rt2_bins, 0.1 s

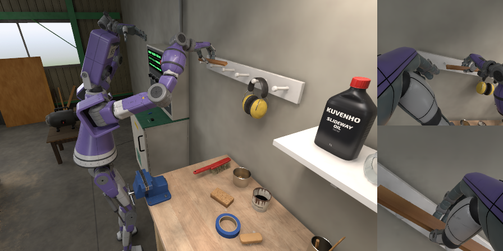R 607 -189 650, 56 0 -83, 83 7 56, 15, tips 14 29 124, 21 59 125, 4 60 125, -12 60 122. L 270 82 752, 16 -82 -55, -98 -9 -15, 96, tips 15 12 123, 21 -106 124, 4 -106 125, -13 -107 122. Camera -7 -1221 861, 38 80 -47, 90 -43 0

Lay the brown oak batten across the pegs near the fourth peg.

0 130 128 128 128 128 127 254 128 128 128 128 128 128 128 128 128 128 128 128 128 128 128 128 128 128 0 128 128 128 128 128 128 128 128 128 128 128 128
